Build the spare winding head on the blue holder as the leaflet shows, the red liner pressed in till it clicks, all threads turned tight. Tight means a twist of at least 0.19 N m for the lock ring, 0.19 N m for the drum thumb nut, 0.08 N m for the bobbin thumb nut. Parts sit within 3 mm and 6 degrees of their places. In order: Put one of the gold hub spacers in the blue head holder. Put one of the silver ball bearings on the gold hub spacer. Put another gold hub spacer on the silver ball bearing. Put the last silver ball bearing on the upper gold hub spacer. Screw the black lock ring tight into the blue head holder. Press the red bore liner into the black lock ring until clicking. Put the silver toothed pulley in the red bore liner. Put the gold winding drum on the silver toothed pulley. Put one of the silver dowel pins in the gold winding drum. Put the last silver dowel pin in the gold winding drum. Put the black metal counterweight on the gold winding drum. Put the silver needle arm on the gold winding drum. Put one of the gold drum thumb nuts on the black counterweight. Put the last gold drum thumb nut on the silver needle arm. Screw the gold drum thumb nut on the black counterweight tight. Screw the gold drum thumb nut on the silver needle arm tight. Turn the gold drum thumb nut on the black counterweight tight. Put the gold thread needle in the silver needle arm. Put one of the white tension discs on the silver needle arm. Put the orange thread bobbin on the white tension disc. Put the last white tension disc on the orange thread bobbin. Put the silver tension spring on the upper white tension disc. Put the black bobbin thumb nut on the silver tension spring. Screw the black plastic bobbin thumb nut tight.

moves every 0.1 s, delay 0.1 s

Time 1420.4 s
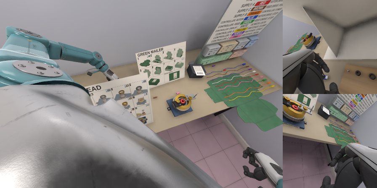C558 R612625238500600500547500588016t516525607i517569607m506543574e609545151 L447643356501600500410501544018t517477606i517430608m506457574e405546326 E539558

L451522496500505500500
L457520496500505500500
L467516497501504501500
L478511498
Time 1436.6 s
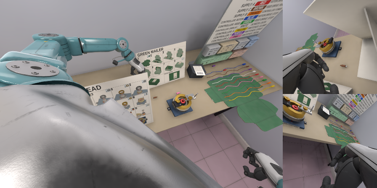C558 R612625238500600500547500588016t516525607i517569607m506543574e609545151 L491622358501600501408501540024t517480607i516426608m506457574e413549331 E539558

L445519495500506501500
L445519494499506501500
L445520494499506500500
L445519494500506500500
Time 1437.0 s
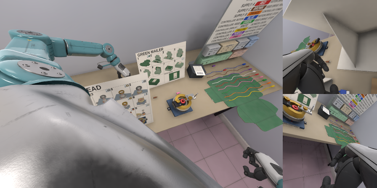C558 R612625238500600500547500588016t516525607i517569607m506543574e609545151 L468630355500600500412500548024t517480607i516426608m506457574e405545326 E539558

L445519495500506501500
L445519495500506501500
L446520494500506500500
L445519494500506500500
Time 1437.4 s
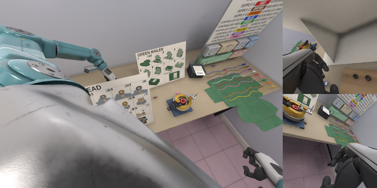C558 R612625238500600500547500588016t516525607i517569607m506543574e609545151 L444638353501600500416500555024t517480607i516426608m506457574e401542323 E539558

L445519494500506501500
L449518495500506501500
L455516495500505501500
L464513496500504501500
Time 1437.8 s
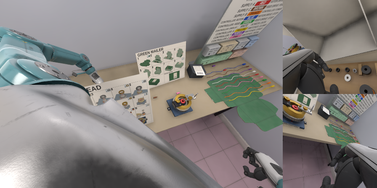C558 R612625238500600500547500588016t516525607i517569607m506543574e609545151 L422645351501600500421500562024t517480607i516426608m506457574e401546323 E539558

L475509497500503500500
L486505499
hold
hold
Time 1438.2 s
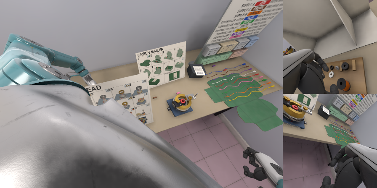C558 R612625238500600500547500588016t516525607i517569607m506543574e609545151 L413649350501600500423501564024t517480607i516426608m506457574e402549322 E539558

L500500500
hold
hold
L500502500
L500505500
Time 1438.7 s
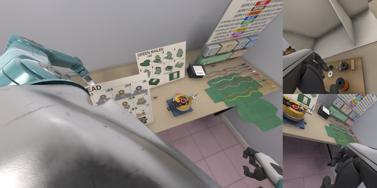C558 R612625238500600500547500588016t516525607i517569607m506543574e609545151 L413649350500600500423500564024t517480607i516426608m506457574e402549323 E539558

L500510500
L500513500500501501500
L500515500
L501515500
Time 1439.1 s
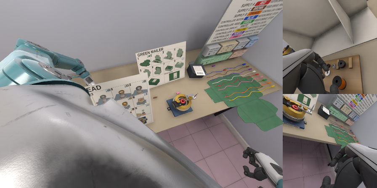C558 R612625238500600500547500588016t516525607i517569607m506543574e609545151 L413654350500600500424500565024t517480607i516426608m506457574e404554323 E539558

L500515500
L500513501t500497500i500503500
L500510500t500498499i500502499
L500507500t500496499i501504499m500500498
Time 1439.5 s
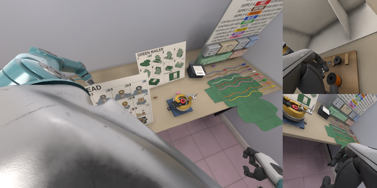C558 R612625238500600500547500588016t516525607i517569607m506543574e609545151 L413659350500600500424500565021t517478607i517428608m506457574e407560323 E539558

Lt500501500i500501500m500500501e500506497
Lt500499500i500502500m500500499
Lm500500501
hold
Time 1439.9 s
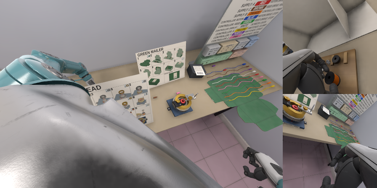C558 R612625238500600500547500588016t516525607i517569607m506543574e609545151 L413660350500600500424500565018t517477606i517430607m506457574e407562322 E539558

Lt500497499i500504499m500500498
Lt501496500i501504500m500500501
Li501504501m500500501
Lt500497501i500504501
Lt500501500i500501500
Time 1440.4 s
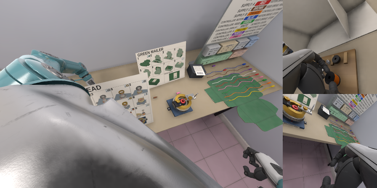C558 R612625238500600500547500588016t516525607i517569607m506543574e609545151 L413660350500600500424500565014t517474606i518434608m506457574e407562322 E539558

Lt500499499i500502498m500500498
Lt500497498i501504497m500500497
hold
Lt500495499i500505499m500500497
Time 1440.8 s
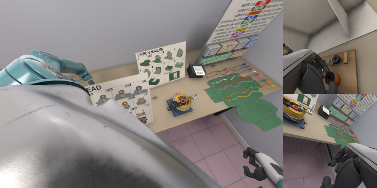C558 R612625238500600500547500588016t516525607i517569607m506543574e609545151 L413660350499600500424500565013t517473606i518434607m506457572e407562322 E539558

Lm500500497
Lt500498499i500504499m500500497
Lt500499499i500503499m500500497
Lm500500497
L500499500m500499498
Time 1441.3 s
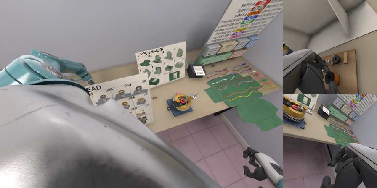C558 R612625238500600500547500588016t516525607i517569607m506543574e609545151 L413660350500600500424500565012t517473606i517434608m506456568e407562322 E539558

L500496500t500499500
L501491500
L503486500500499500500
L509482501
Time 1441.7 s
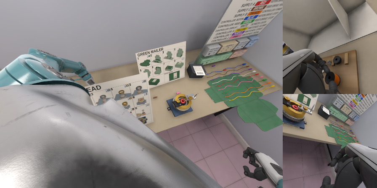C558 R612625238500600500547500588016t516525607i517569607m506543574e609545151 L413657350499600500424499565013t517473607i517434608m506456566e405557322 E539558

L517480503500498499500
L528479504500496499500
L538480506500495500500
L544482506500494500500
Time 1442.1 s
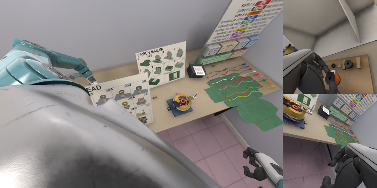C558 R612625238500600500547500588016t516525607i517569607m506543574e609545151 L422649351500600500421499561013t517473607i517434608m506456566e402548323 E539558

L547483506500494499500
L549483507500494499500
L549482508500494500500
L549483507499493500500
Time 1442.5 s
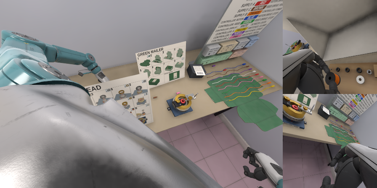C558 R612625238500600500547500588016t516525607i517569607m506543574e609545151 L442642354499600501416499555013t517473607i517434608m506456566e403546324 E539558

L549483507500493499500
L549483506500494499500
L549482507500494499500
L549483507500494500500
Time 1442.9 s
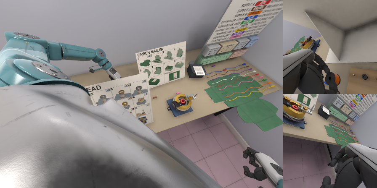C558 R612625238500600500547500588016t516525607i517569607m506543574e609545151 L462634357500600500411500546013t517473607i517434608m506456566e406548326 E539558

L548483507500493500500
L548483507500493499500
L549483506500494499500
L549483506500494500500
